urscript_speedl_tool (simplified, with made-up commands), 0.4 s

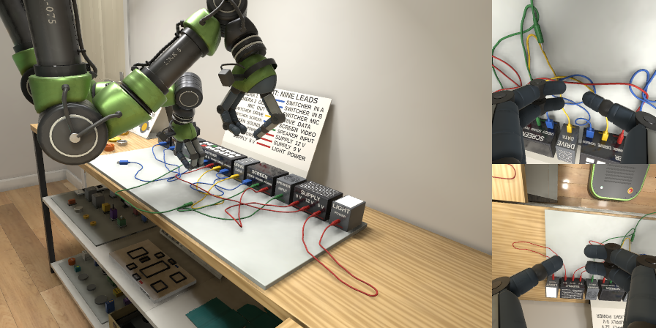R 17 171 658, -1 100 0, -82 -1 58, 25, tips 0 -22 130, 12 20 131, -12 21 131. L -137 361 969, 22 97 -9, -62 21 76, 20, tips 0 19 129, 12 -18 131, -12 -18 131. Base. Camera 447, 2 33 95, 100 -7 0

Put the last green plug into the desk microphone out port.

right: speedl(in_tool([0.000, -0.001, 0.000, 0.00, 0.00, 0.00]), a=5)
right: rq_move(204)
right: set_thumb([0.000, 0.000, 0.000])
right: set_index([0.000, 0.000, 0.000])
right: set_middle([0.000, 0.000, 0.000])
left: speedl(in_tool([0.080, -0.124, 0.046, -0.11, -0.01, -0.04]), a=5)
left: rq_move(215)
left: set_thumb([0.000, 0.000, 0.000])
left: set_index([0.000, 0.000, 0.000])
left: set_middle([0.000, 0.000, 0.000])
set_base([0.000, 0.000, 0.000])
